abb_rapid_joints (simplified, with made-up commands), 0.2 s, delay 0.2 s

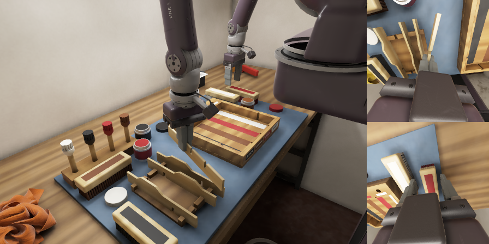R joints 20 62 20 74 0 24 -16, 485 -342 895, 1 0 -100, -7 -100 0, 62. L joints -2 44 33 112 3 -9 -23, 327 182 908, 0 1 -100, -36 -93 -1, 5. Torso joints 865. Base. Camera -7 579 1276, 56 -66 -50, -77 -64 -2
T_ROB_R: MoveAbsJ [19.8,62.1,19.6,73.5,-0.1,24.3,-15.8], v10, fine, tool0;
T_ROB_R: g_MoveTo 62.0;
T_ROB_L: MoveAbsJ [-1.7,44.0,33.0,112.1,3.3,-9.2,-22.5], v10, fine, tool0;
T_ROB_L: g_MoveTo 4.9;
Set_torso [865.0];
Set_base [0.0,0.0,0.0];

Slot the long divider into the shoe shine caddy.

T_ROB_R: MoveAbsJ [19.9,62.1,19.6,73.5,-0.1,24.3,-15.8], v10, fine, tool0;
T_ROB_L: MoveAbsJ [-18.3,43.8,33.5,111.5,0.4,-8.9,-21.3], v400, fine, tool0;
T_ROB_L: g_MoveTo 0.0;
Set_base [-0.1,0.1,0.0];
